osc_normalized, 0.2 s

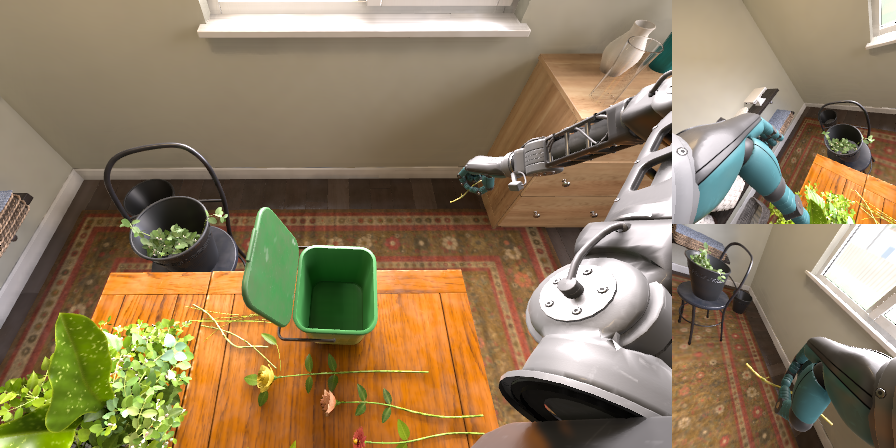R 201 -748 181, 1 2 -100, 97 -24 1, 0, tips 18 38 106, 19 51 108, 7 43 67, -10 42 60. L 636 -12 664, 0 0 -100, -100 0 0, 96, tips 15 12 123, 21 -106 124, 4 -106 125, -13 -107 122. Base. Camera 199 -58 890, 30 -45 -84, -83 -55 0

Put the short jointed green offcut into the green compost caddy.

[0.111, 0.256, 0.058, -0.005, -0.020, 0.090, 1.00, 0.000, 0.000, 0.000, 0.000, 0.000, 0.000, 0.000, 0.000, 0.000, 0.000, 0.000, 0.000, 0.000, 0.000, 0.000, 0.000, 0.000, 0.000, -1.00, 0.000, 0.000, 0.000, 0.000, 0.000, 0.000, 0.000, 0.000, 0.000, 0.000, 0.000, 0.000, 0.000, 0.000, 0.000]
